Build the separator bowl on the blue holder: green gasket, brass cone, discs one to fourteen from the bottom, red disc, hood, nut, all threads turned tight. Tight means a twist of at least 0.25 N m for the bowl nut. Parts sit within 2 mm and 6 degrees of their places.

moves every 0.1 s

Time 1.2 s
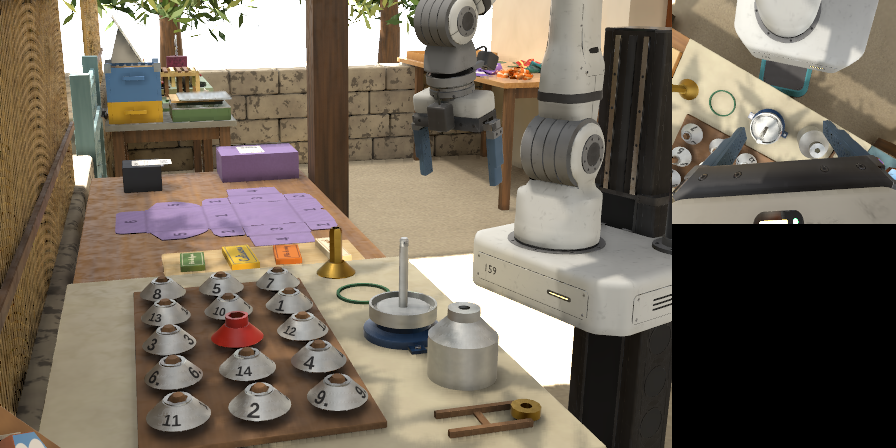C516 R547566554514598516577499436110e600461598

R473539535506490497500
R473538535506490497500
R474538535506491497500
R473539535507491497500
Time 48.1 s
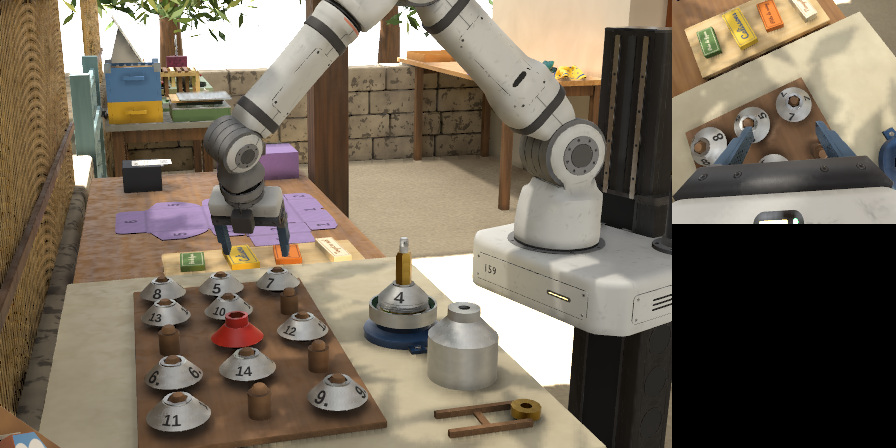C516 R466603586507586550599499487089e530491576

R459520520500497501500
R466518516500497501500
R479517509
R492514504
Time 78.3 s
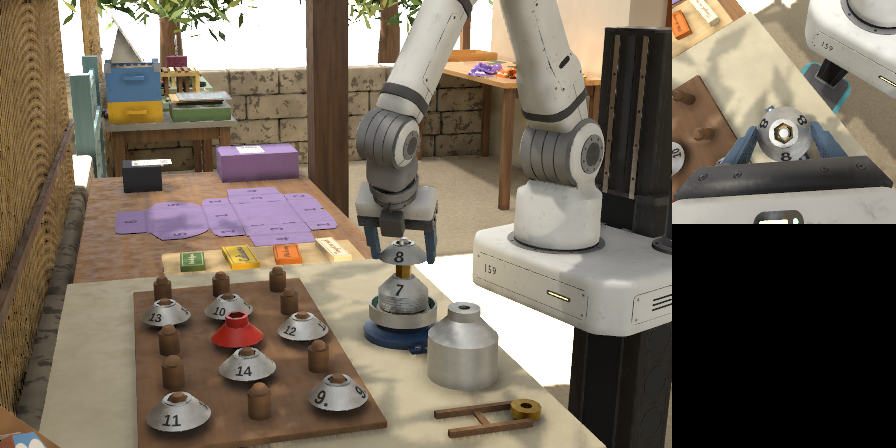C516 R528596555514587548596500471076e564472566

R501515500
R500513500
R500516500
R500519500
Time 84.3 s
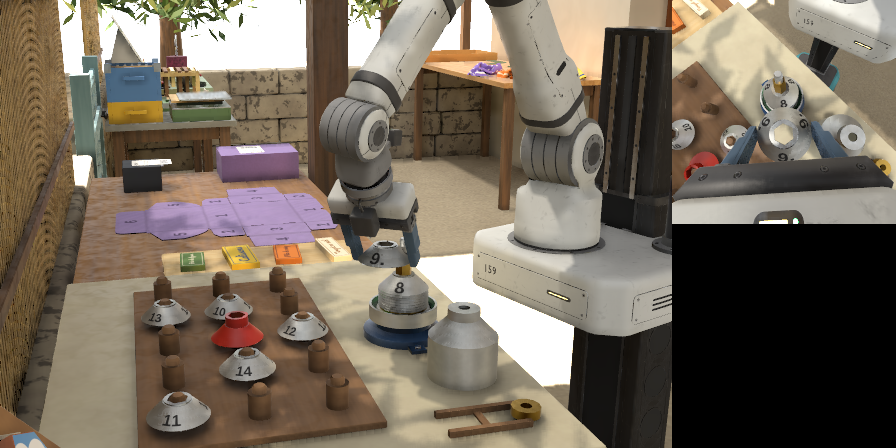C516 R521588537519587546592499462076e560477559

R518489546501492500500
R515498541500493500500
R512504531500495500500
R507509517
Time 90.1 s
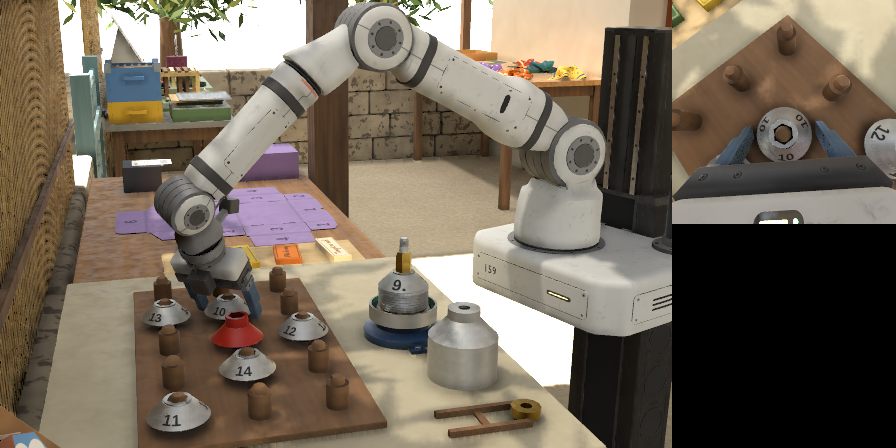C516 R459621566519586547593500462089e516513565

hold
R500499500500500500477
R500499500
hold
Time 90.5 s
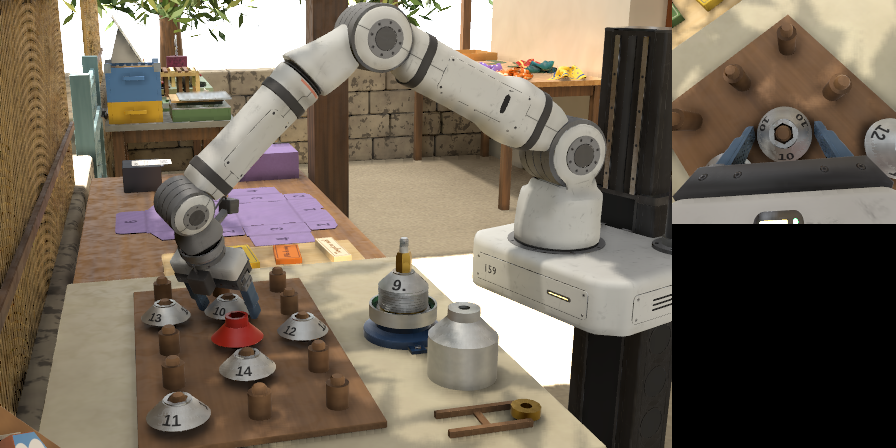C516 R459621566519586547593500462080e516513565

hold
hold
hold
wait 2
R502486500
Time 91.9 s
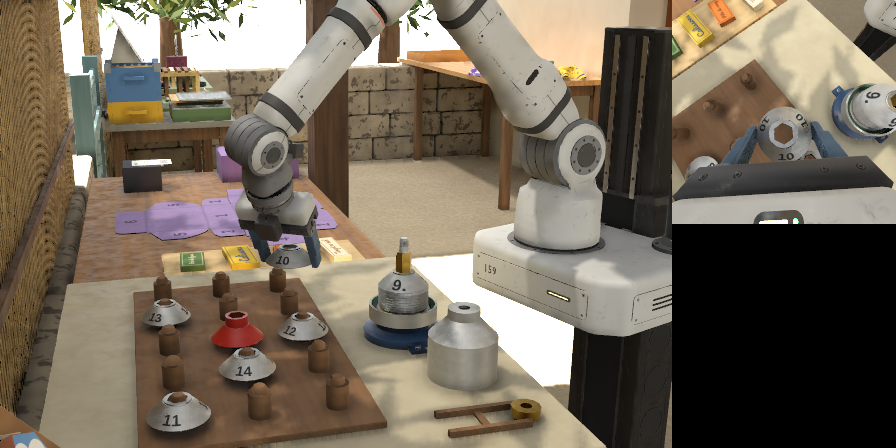C516 R487597562516587547594501466076e540486566

R549475492500498499500
R549476492
R550476492500498500500
R551481492500498499500
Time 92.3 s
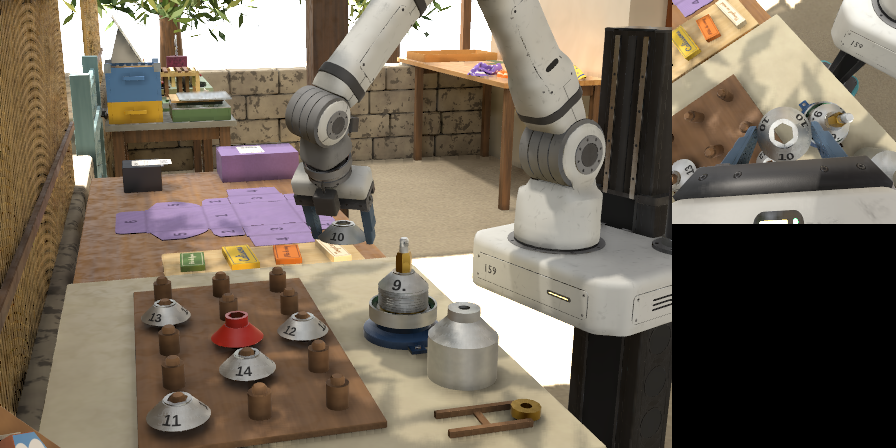C516 R508587558515587547595501469076e557474569

R551487492500498499500
R544499493
R535509494500499499500
R520514496
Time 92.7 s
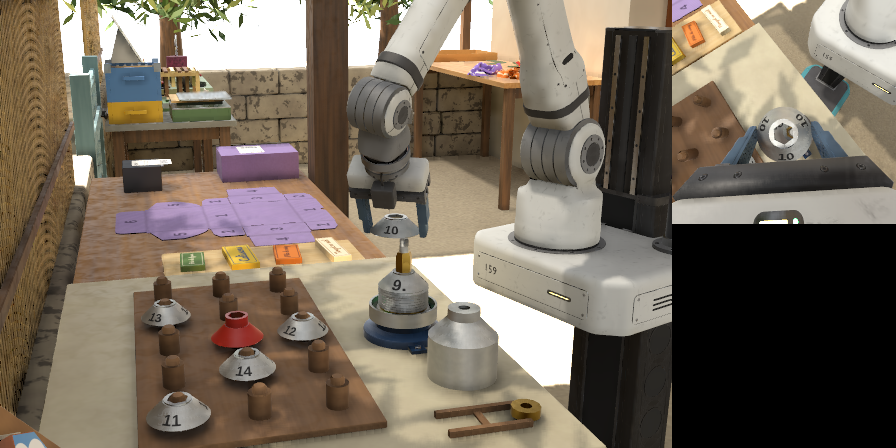C516 R526586555514587548596500472076e568469570

R507512498
R501507500
hold
hold
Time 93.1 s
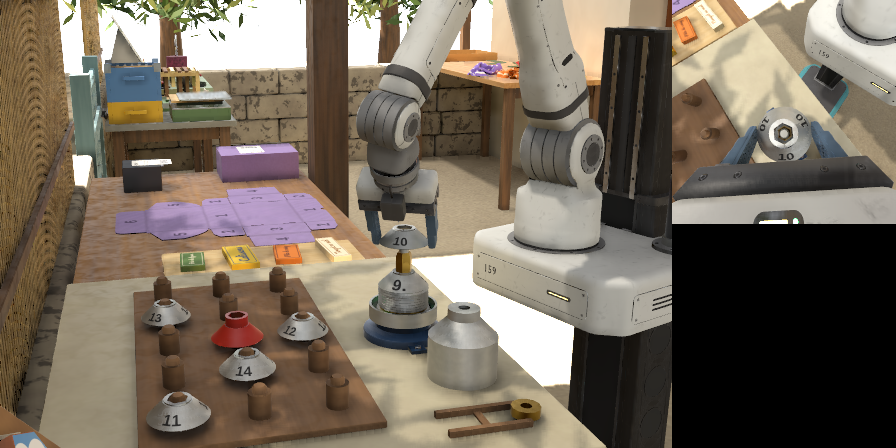C516 R528589555514587548596500472076e567470569

R500500500
R500502500
R500511500
R500520500500500501500
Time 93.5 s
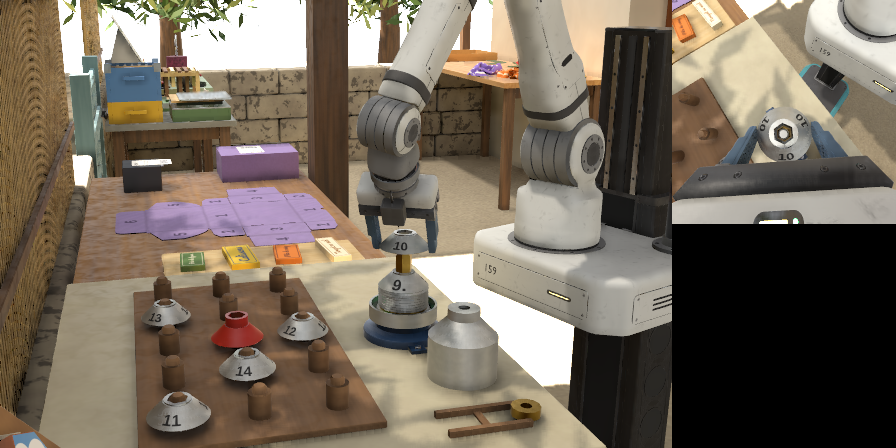C516 R528592555514587548596500472076e566471568

R500522500
R500519501
R500518501
R500517500
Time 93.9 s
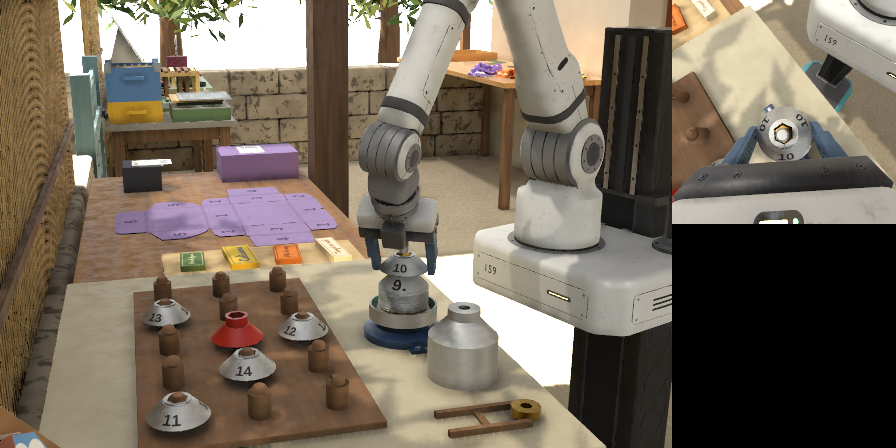C516 R528601555514587548596500472076e562474564

R500515500
R500511500500500500513
R500506500
R500502500
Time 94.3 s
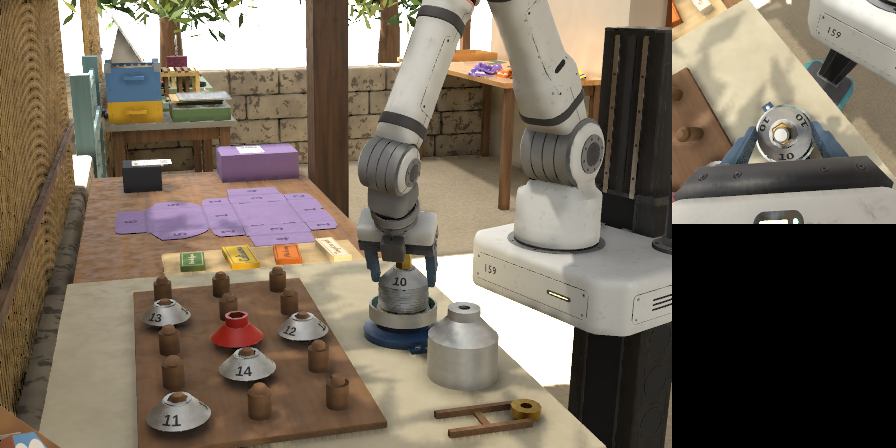C516 R528605555514587548596500472082e559476561

hold
hold
hold
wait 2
R499487499500499500500
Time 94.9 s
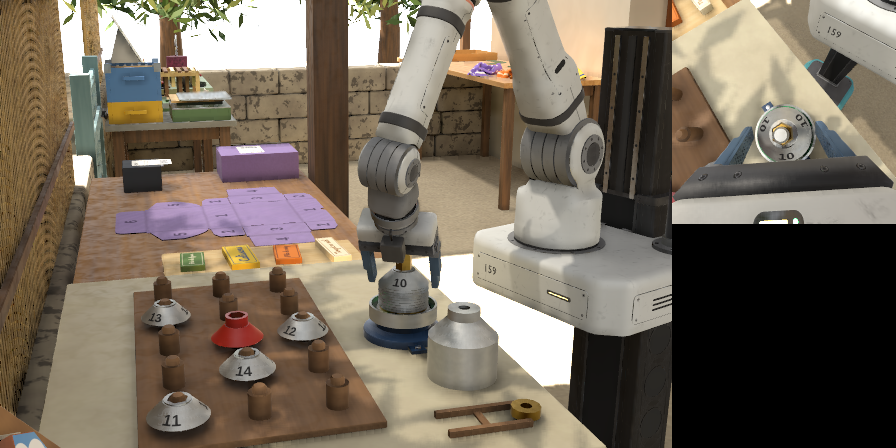C516 R528605555514587548596500472089e559476561

R495475495500497500500
R482478482500491500500
R468491468500485500500
R461502460500482500500
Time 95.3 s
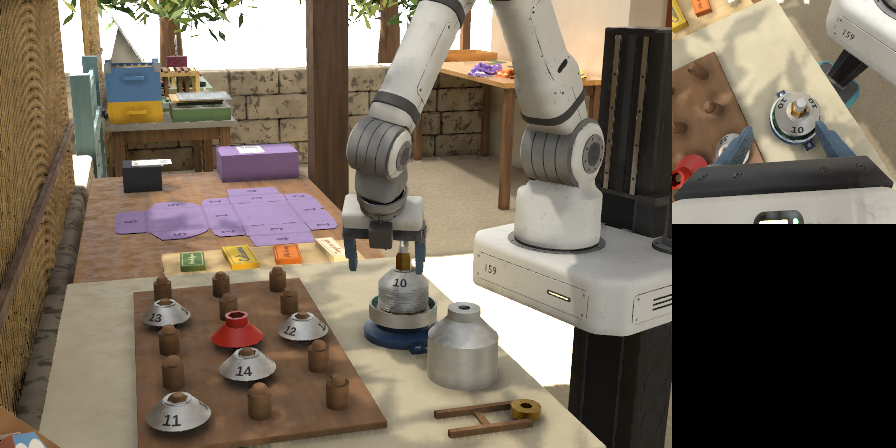C516 R518597545506587549599500487089e560476560

R460505460500481500500
R460506461500481500500
R460508460500480500500
R460509459500480500500
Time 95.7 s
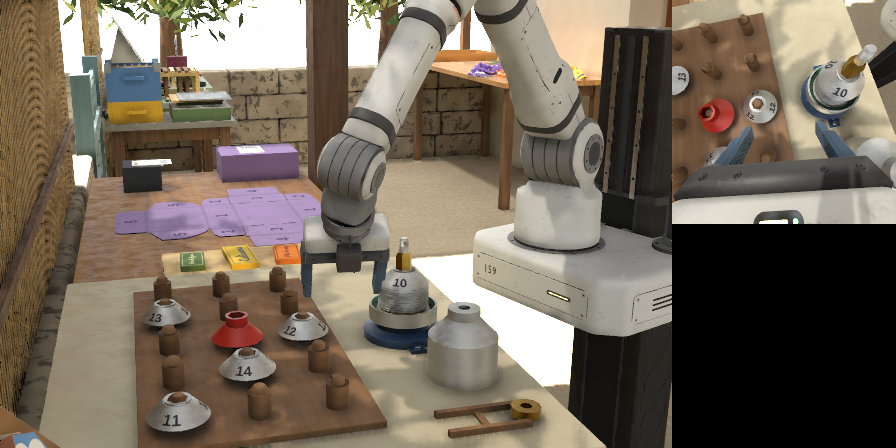C516 R501600529493587550599499516089e554485550

R460508460499481501500
R459508460499481501500
R459508459499480501500
R459508459500480501500
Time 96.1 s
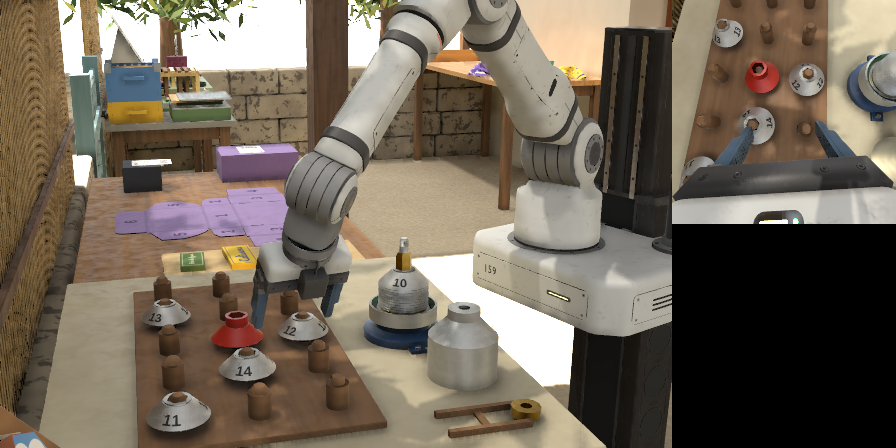C516 R484604512479587545591500542089e548495541

R460508459500480501500
R460509459499480500500
R459508459499480500500
R459508460499481501500
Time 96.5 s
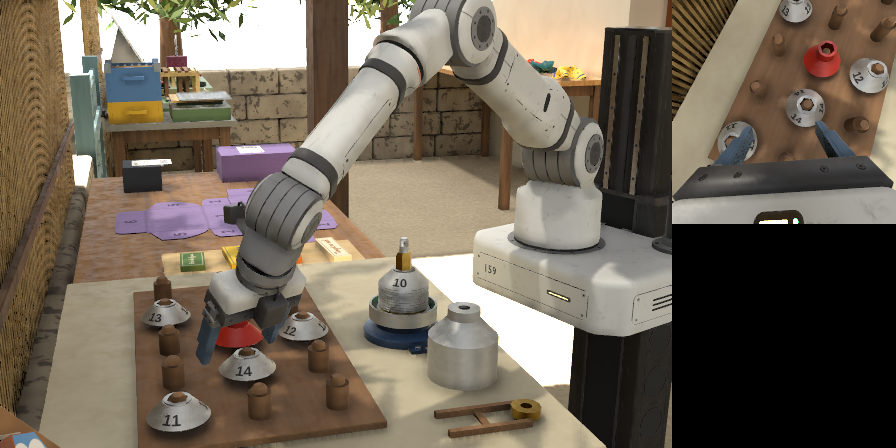C516 R467607494468587538575499566089e542508533

R460508460499481501500
R464508464499483501500
R470508471500486501500
R482509483500491501500
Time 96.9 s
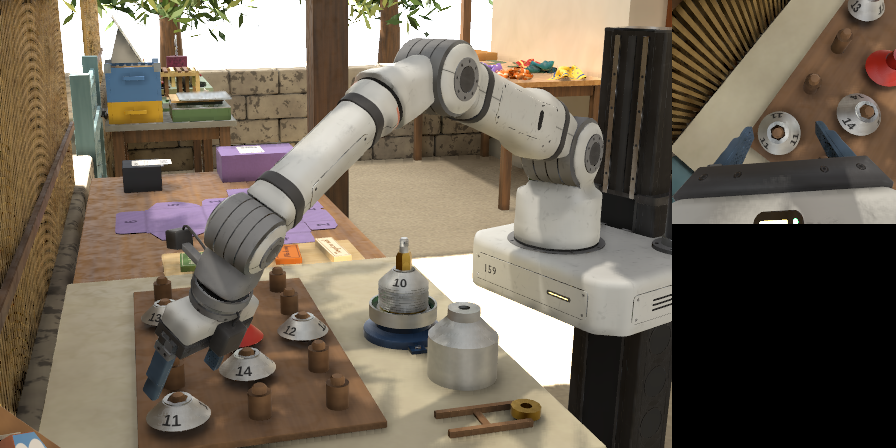C516 R453610481460587530559499581089e536524527

R493510493
R499507499
R500503500
hold
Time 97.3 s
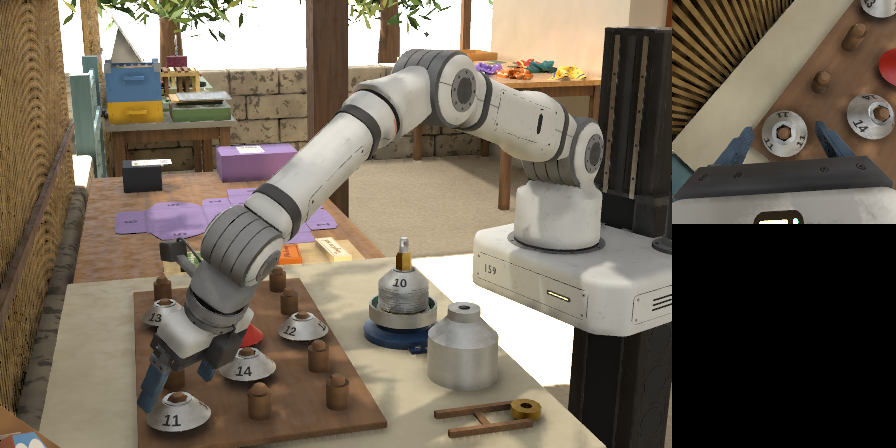C516 R452613480459586529557500582089e535527526

hold
hold
R499510500
R499519500
R499521500
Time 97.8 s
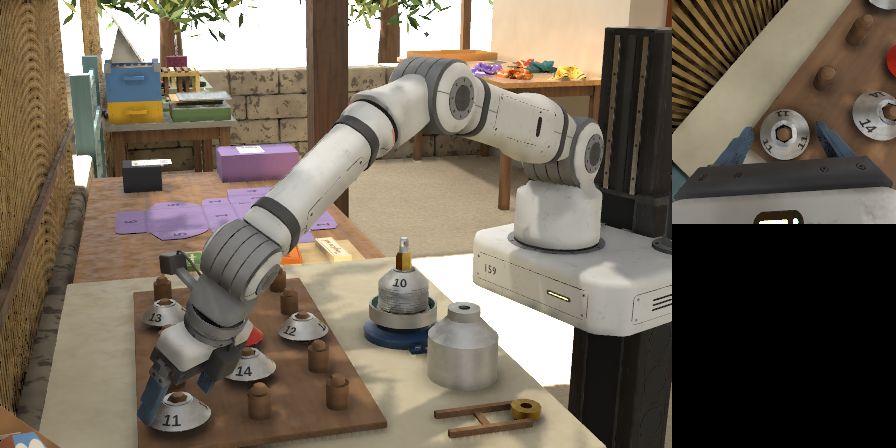C516 R452618480459586529557500582089e534530526

R500515500
R500508500
hold
hold
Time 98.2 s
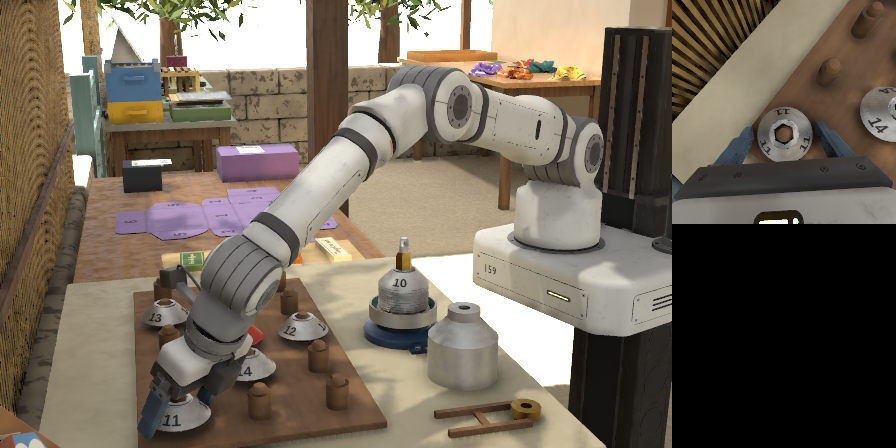C516 R452621480459586529557500582089e534533525

R501499501500500500477
hold
hold
R500500500
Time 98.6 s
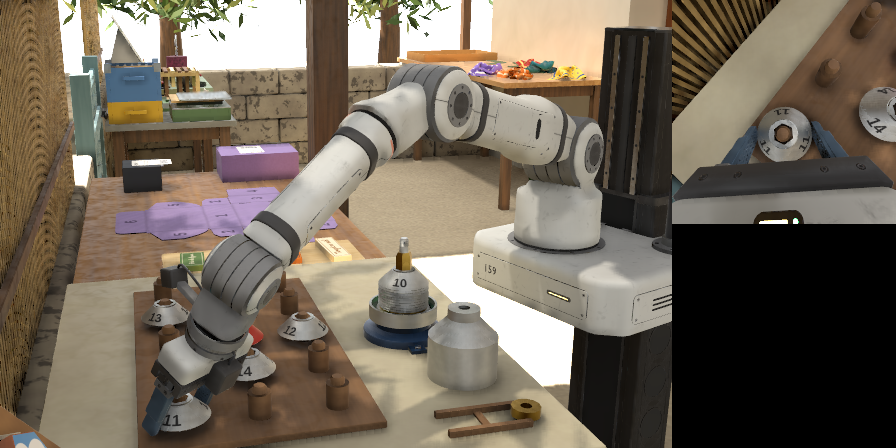C516 R452621480459586529557500582076e534532525

hold
hold
R500487500
R502474502500501500500
R513468513499506500500
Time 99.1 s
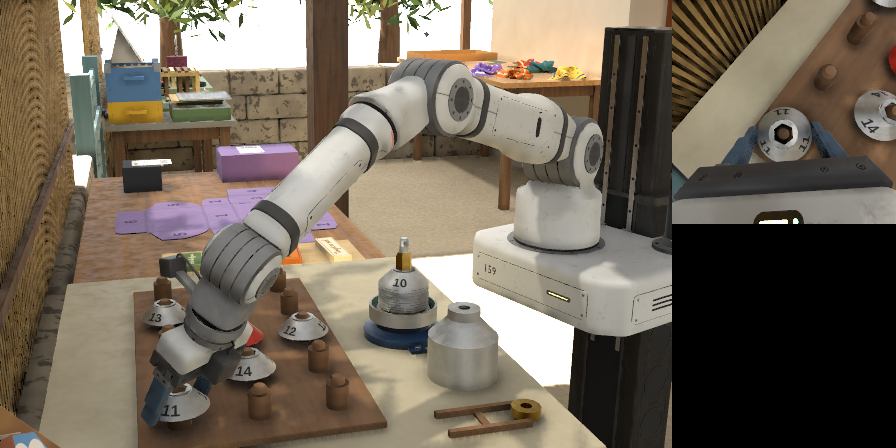C516 R452616480459586529558500582076e535529526

R524472525500511500500
R532477533500515500500
R537482536500518500500
R539484538500519499500
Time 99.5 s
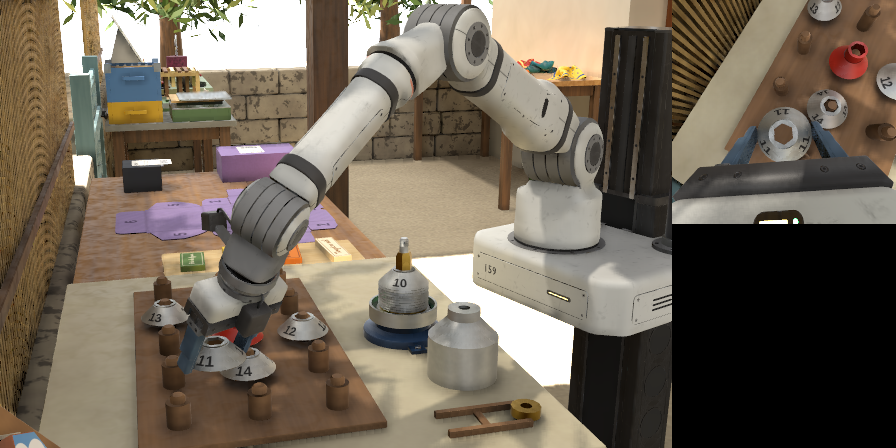C516 R465606492465587536573501568076e540511532

R539484539501518499500
R538484540501518499500
R539484539501519500500
R539484538501519500500
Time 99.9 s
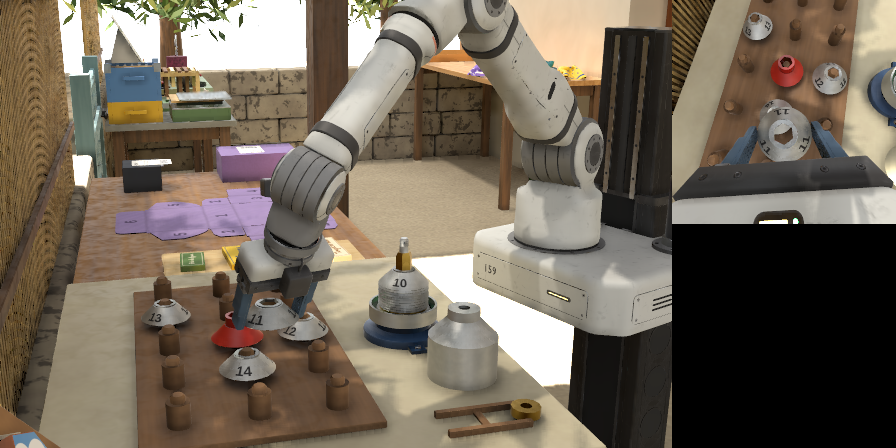C516 R481600509476587544588501547076e547496540

R538485538500518500500
R538485539500518499500
R538484539501519499500
R539484538501519499500
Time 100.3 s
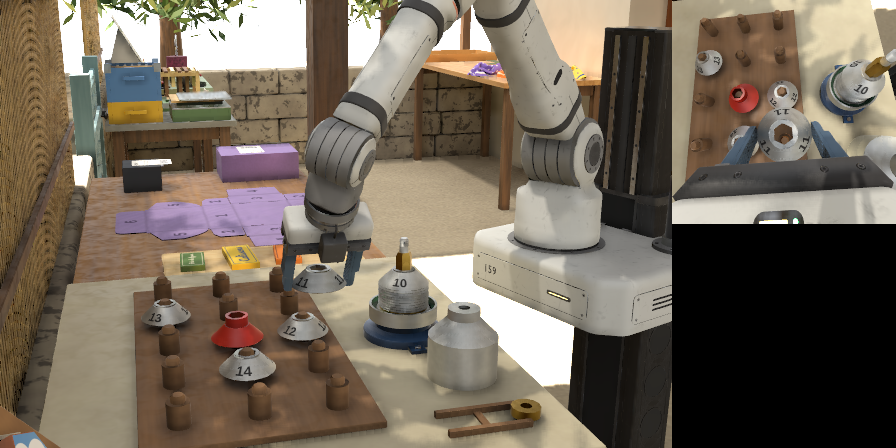C516 R497593525488587549597501523076e554485549

R539485538500518500500
R538485539500518500500
R538485538501519500500
R538488538501519499500
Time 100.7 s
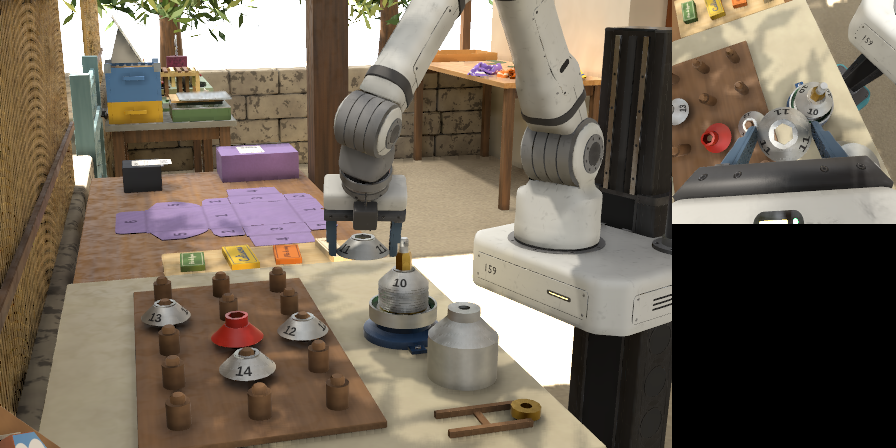C516 R513587541500587550600502496076e563475561

R537492537501518499500
R532499532500515499500
R525505524500512500500
R514509513501507500500
